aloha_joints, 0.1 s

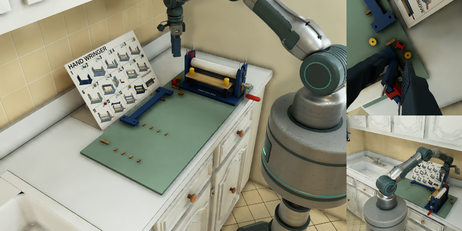R joints 38 58 58 0 64 120, 599 -444 182, 0 0 -100, 38 -92 0, 34. Torso joints 330. Base. Camera 289 936 852, 18 -78 -60, -98 -22 -2
[0.662, 1.016, 1.008, -0.005, 1.116, 2.088, 0.38, 0.330, 0.000, 0.000, 0.000]

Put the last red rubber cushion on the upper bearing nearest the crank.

[0.646, 1.102, 0.983, 0.005, 1.056, 2.247, 0.38, 0.330, 0.000, 0.000, 0.000]
